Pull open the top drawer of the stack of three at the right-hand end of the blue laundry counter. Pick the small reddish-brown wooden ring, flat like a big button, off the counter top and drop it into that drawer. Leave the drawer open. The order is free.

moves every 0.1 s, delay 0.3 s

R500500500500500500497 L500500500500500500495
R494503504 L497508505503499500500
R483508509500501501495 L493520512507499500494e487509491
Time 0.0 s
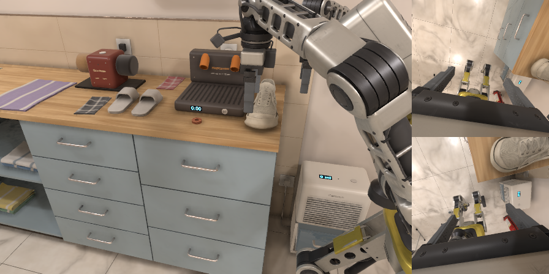C531 R571583465500600500527500596110e620551513 L525573417500600500527500596110e555538354

R473513514500501502500 L489532518511498500500e480515487
R467516517501501502496 L486539522514497501493e480517486
R466516519501501502500 L485542525516497501500e482517488
R465516519501501502497 L485543526516497501494e482517490
R465516519501501502500 L485543525516497501500e482519491
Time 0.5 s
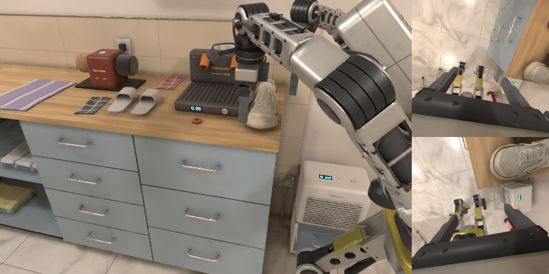C531 R563587470498600500528500596100e618553514 L522584423500599512524488596092e550541351

R465516519501501502496 L485543525516497500493e482521493
R466516519 L485543525516497500500e482523496
R466516518500501502497 L485542525516497501493e482524498
R467516518 L484542525516497501500e482526500
R467516518501501502497 L484542525517497501493e482529502
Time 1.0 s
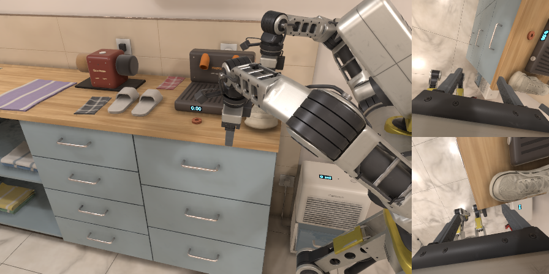C531 R544596481496600502530500596093e609556514 L514607437498591541519460590079e540552347

R467516518 L484542525516497501500e483532505
R468515518501501502496 L484542524516497501494e484535507
R468515518 L484541524516497501500
R468515518501501502497 L484542524516497501493
R469515517 L484542524516497501500
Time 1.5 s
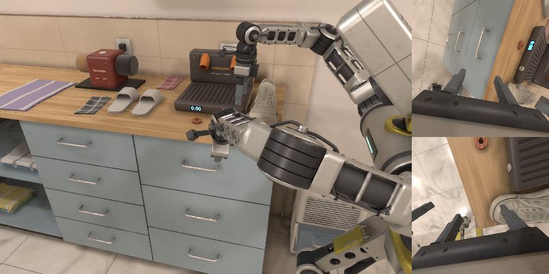C531 R526605492494600502531500595083e599560512 L506630451495575566514435575059e530567348

R470514517501501503497 L484541524516497501493
R470514517 L484540524516497502500
R471513516500501503500 L484539523516497502500
R472513515501501503496 L486535519514497501497e516577512
R473513516501501503500 L489528513510497501500
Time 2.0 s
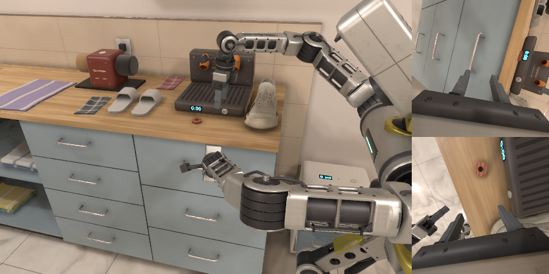C531 R509613502490599504533500594077e587565508 L498653465491552585511416553045e523595353

R473513516501502503497 L493517508506498501500
R473512515 L496509503
R477510512501501502496 L499502501
R483507508501501502500
R490504505501501502500
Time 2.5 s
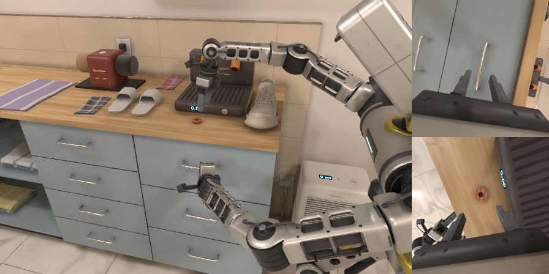C531 R494620511486599505535500594070e575573501 L493667473487535593510407537042e530629358

hold
R499500501
hold
hold
R500510500 L498505514
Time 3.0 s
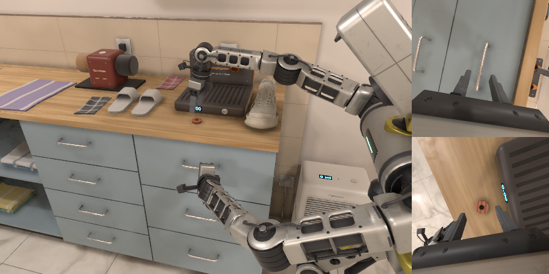C531 R488623514484599506536500593066e566579493 L493667473487535593510407536042e531630359

R500520501 L496510527
R501526503 L497511529
R501524502 L497508521
R500520501 L499505512
R500515501
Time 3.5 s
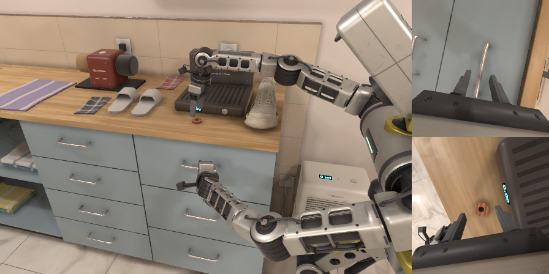C531 R488629515484599506536500593066e567580495 L492670480487535593510407537042e533633366

R500508500
hold
hold
R500499499500500500460 L500500500500500500460
R500499500500500500460 L500500500500500500460
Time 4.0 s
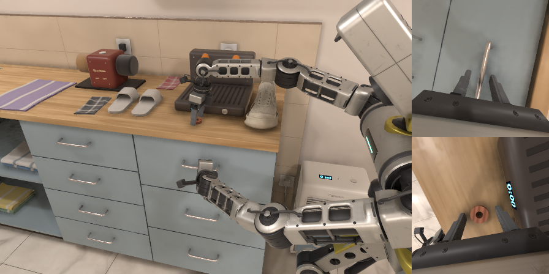C531 R488637515484599506536500593066e568584498 L491672484487535593510407537042e538634375

R500500500500500500460 L500499500500500500460
R500500500500500500463
hold
R500500500
hold
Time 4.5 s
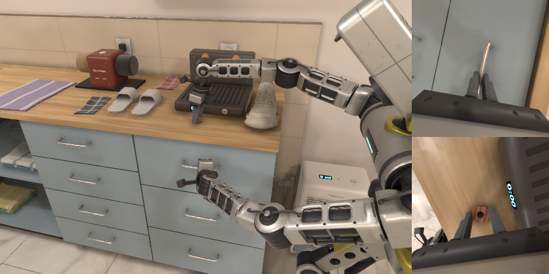C531 R488637515484599506536500593036e568584498 L491671484487535593510407536010e537634375

hold
hold
hold
L498501494
L496501484
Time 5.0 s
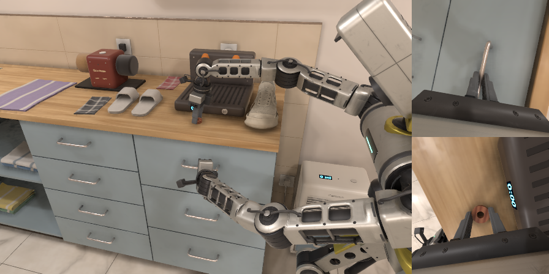C531 R488637515484599507536500593036e568584498 L491671484487535593510407537010e537634375

R500493498 L492501471
R499481494 L490501461
R498475484 L488501454500500500500
R496476472 L487501451
R496484464 L487501450
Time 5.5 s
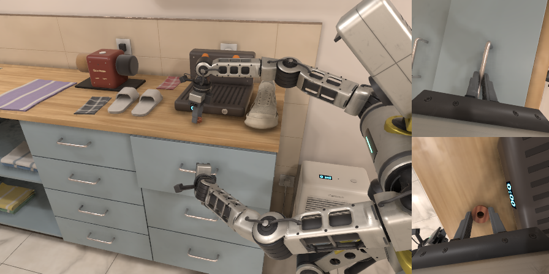C531 R488634515484599506536500593036e568583498 L489671476487535593510407536010e535635369

R496493460 L487501449
R496500459 L487501449
R495501458 L487501450
R495501458 L487501450
R496502458 L487501449
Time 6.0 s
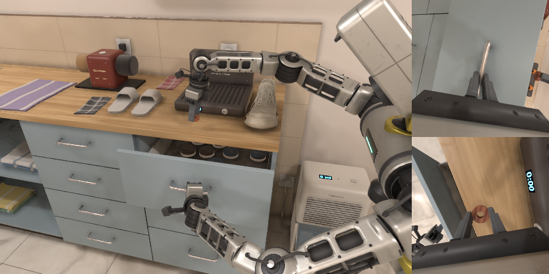C531 R486626498484599507536499593036e567577493 L482671450486535593510407536010e534637346

R496502458 L487501449
R496502458 L487501449
R496502459 L487501452
R496502460 L488501455
R496501465 L490501463
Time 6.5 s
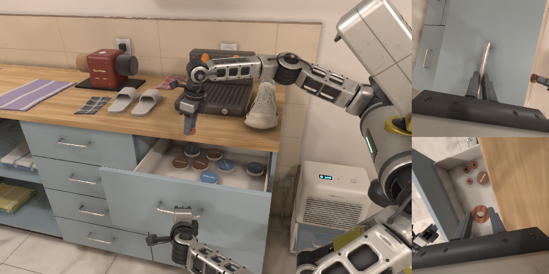C531 R483627475484598507536500593036e563576485 L475671423487535593510407536010e537638330

R497501473 L492501471
R498501484 L495501482
R499501494
R500500499
R500500500
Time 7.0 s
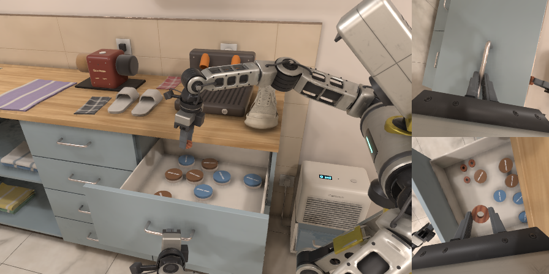C531 R480628456484599507536500593036e558577474 L469671403487535593510407536010e539637322

hold
R500510500 L499501500500500500540
R500527498 L499501499500500500540
R500541498 L500499499500500501525
R500547498 L500499499
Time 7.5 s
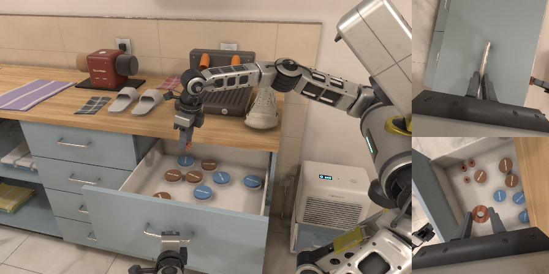C531 R480628455484598506536500593036e558577473 L469671402487535593510407536015e540637321

R500549497 L499499494
R500550497 L499498485
R500549497 L498496474
R500549496 L498494466
R500549497 L497493462
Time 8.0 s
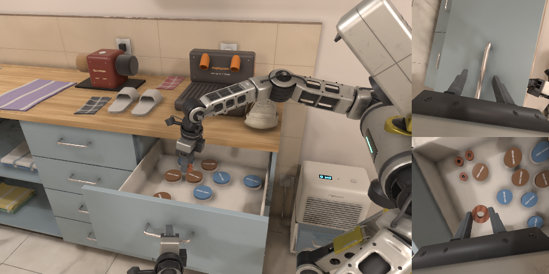C531 R480652454484599507536500593036e556586475 L468671400487535593510407536055e540637320

R501550497 L498494463e503491485
R500548497 L498495469
R500544497 L498495475
R500537498 L499497484
R500530499 L500499493
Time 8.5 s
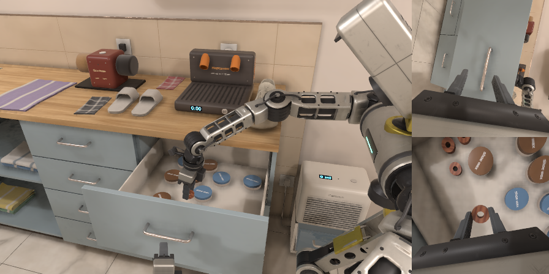C531 R481679452484599506536500593036e554602472 L467668381487535593510407536055e542634313

R500519499
R500508499 L500500500
hold
hold
hold
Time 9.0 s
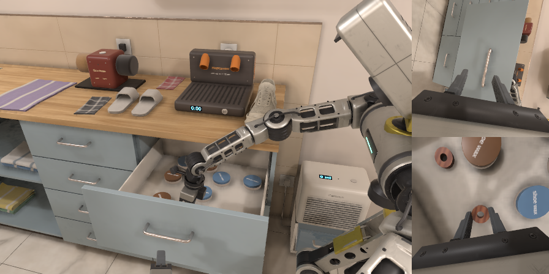C531 R480695451484599507536500593036e555615464 L466667376487535593511407536055e543632311

R500500500500500500532
hold
hold
hold
R500490500
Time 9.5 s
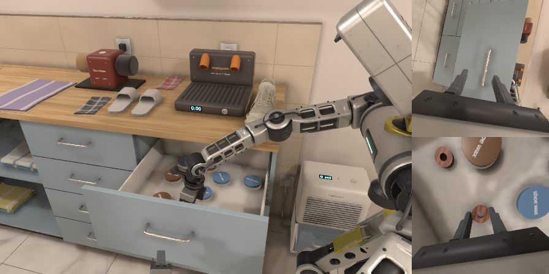C531 R480695451484599507536500593054e555615463 L466667376487535593511407536055e543632311

R500473500
R500460501e497467517
R500454500
R500452500
R500452500
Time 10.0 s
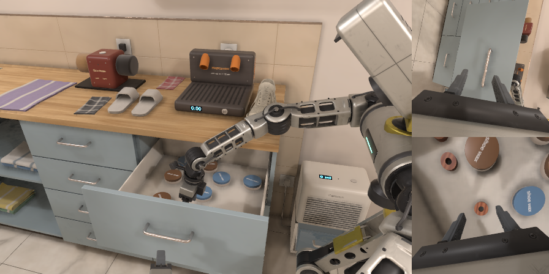C531 R480688451484598507536500593068e554611467 L466667376487535593511407536055e542632311

R500452500
R500452500
R500453500
R500454500
R500459500
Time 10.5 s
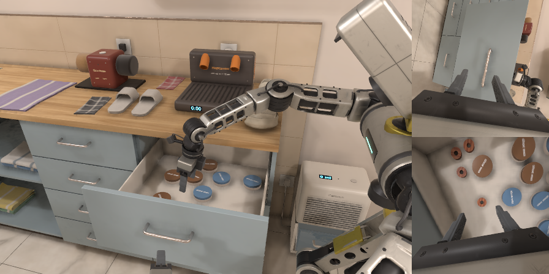C531 R480661451484598507536500593068e555594473 L466667376487535593511407536055e542632311

R500465501
R500476500
R500489500
hold
R500501500
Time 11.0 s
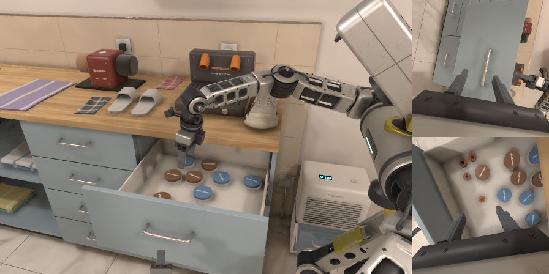C531 R480639452484598506536500593068e557582473 L466667376487535593511407536055e542632311

hold
hold
hold
hold
hold
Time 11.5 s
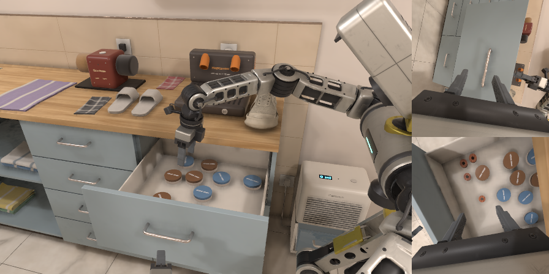C531 R480638452484599506536500593068e557581473 L466667376487535593511407536055e542632311

hold
hold
hold
hold
hold
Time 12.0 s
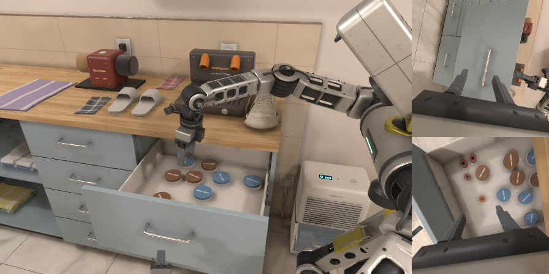C531 R480638452484599507536500593068e557581473 L466667376487535593511407536055e542632311

hold
hold
hold
hold
hold
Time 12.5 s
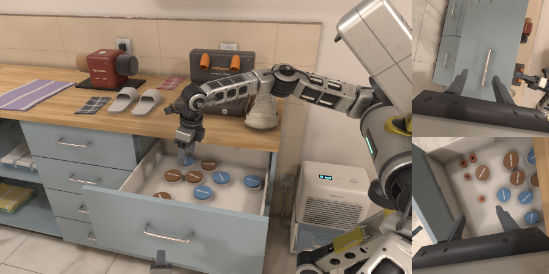C531 R480638452484599507536500593068e557581473 L466667376487535593511407536055e542632311

done
